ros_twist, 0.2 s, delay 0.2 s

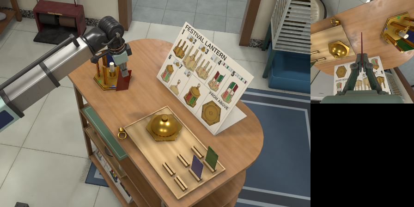R 577 -512 1045, 11 -14 -98, 86 51 3, 2. Camera -423 -776 2028, 66 9 -75, 16 -99 2

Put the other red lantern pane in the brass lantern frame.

twist: {linear: {x: 0.207, y: 0.174, z: 0.053}, angular: {x: -0.12, y: -0.14, z: 0.85}}
gripper: {position: 0.000}
